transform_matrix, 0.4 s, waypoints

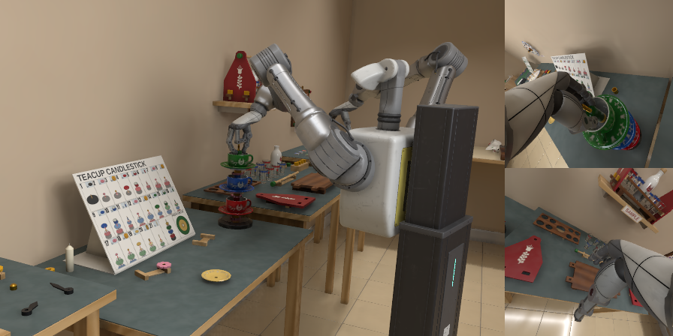R 503 -488 330, 0 0 -100, 100 0 0, 104, tips 9 -10 133, 25 112 135, 7 113 135, -11 113 131. L 643 -33 285, 0 0 -100, -33 -94 0, 21, tips 15 -31 134, 25 -69 135, 7 -69 135, -11 -44 71. Base. Camera -585 1363 570, 63 -76 -19, -76 -65 5
right matrix: 0.001 1.000 -0.002 0.503 1.000 -0.001 0.003 -0.488 0.003 -0.002 -1.000 0.330; gripper: 0.104; thumb: 0.009 -0.010 0.133; index: 0.025 0.112 0.135; middle: 0.007 0.113 0.135; ring: -0.011 0.113 0.131
left matrix: 0.942 -0.335 0.000 0.643 -0.335 -0.942 -0.001 -0.033 0.000 0.001 -1.000 0.285; gripper: 0.021; thumb: 0.015 -0.031 0.134; index: 0.025 -0.069 0.135; middle: 0.007 -0.069 0.135; ring: -0.011 -0.044 0.071
base: 0.000 0.000 0.000

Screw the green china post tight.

right matrix: 0.001 1.000 -0.002 0.502 1.000 -0.001 0.003 -0.487 0.003 -0.002 -1.000 0.331
left matrix: 0.580 -0.815 -0.002 0.644 -0.815 -0.580 0.003 -0.033 -0.004 0.000 -1.000 0.284; gripper: 0.003; thumb: 0.017 -0.050 0.129; index: 0.024 -0.058 0.133; middle: 0.007 -0.058 0.132; ring: -0.011 -0.044 0.069
